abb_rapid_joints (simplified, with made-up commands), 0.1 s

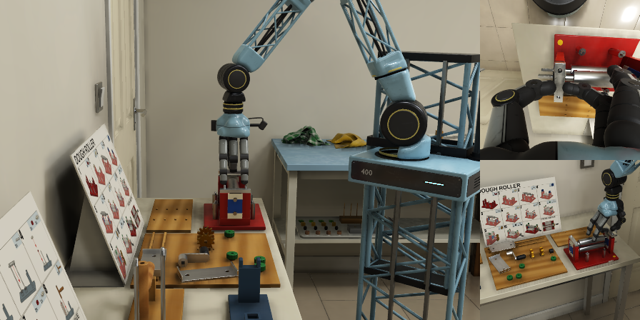R joints 70 20 24 123 -14 39 -77, 395 -392 984, -2 0 -100, 76 65 -1, 10, tips 0 -19 158, 30 94 176, 0 14 160, -30 94 176. Torso joints 497. Base. Camera 1805 712 1404, -78 -59 -21, -61 79 2
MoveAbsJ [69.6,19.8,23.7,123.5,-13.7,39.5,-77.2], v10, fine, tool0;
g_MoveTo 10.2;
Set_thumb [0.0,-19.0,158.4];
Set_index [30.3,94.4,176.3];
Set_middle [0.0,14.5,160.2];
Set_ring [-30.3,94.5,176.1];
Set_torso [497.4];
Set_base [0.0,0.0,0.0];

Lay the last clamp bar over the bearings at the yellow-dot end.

MoveAbsJ [69.3,20.3,23.4,123.7,-14.1,38.8,-76.9], v30, fine, tool0;
g_MoveTo 0.0;
Set_thumb [0.0,-12.3,154.9];
Set_index [30.3,94.3,176.3];
Set_middle [0.0,4.4,155.0];
Set_ring [-30.3,94.4,176.2];
Set_base [-0.1,0.0,0.0];
